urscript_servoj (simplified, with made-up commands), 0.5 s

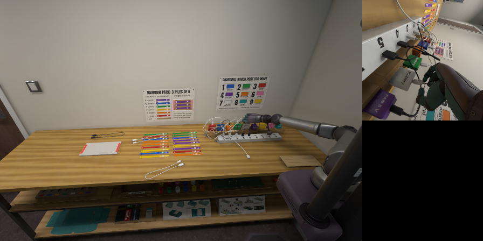R joints 44 95 80 79 124 -12 67, 762 82 130, 90 6 -44, -6 100 0, 8, tips 17 30 106, 18 64 108, 6 43 74, -10 40 66, -22 39 60. Torso joints 720. Base. Camera -382 621 823, 85 -1 -52, -1 -100 0
servoj([0.7739, 1.6654, 1.3942, 1.3850, 2.1557, -0.2093, 1.1760])
rq_move(232)
set_thumb([0.017, 0.030, 0.106])
set_index([0.018, 0.064, 0.108])
set_middle([0.006, 0.043, 0.074])
set_ring([-0.010, 0.040, 0.066])
set_little([-0.022, 0.039, 0.060])
set_torso([0.720])
set_base([0.000, 0.000, 0.0000])

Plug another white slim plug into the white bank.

servoj([0.7716, 1.6633, 1.3925, 1.3847, 2.1560, -0.2072, 1.1787])
rq_move(250)
set_thumb([0.017, 0.035, 0.106])
set_index([0.017, 0.061, 0.108])
